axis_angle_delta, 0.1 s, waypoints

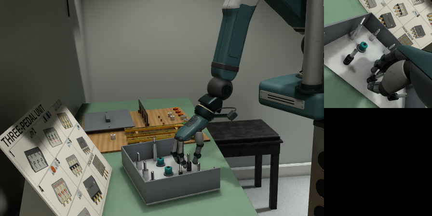R 92 495 818, -2 1 -100, 13 99 1, 21, tips 14 28 124, 25 64 126, 6 64 125. Base. Camera -758 1020 1261, 86 -44 -27, -47 -88 -4

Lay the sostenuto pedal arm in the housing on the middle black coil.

position: 0.0 0.0 0.0; gripper: 2.3; thumb: 0.1 -0.1 0.0; index: -0.1 0.2 -0.1; middle: 0.0 0.2 0.0
base: 0.0 0.0 0.0
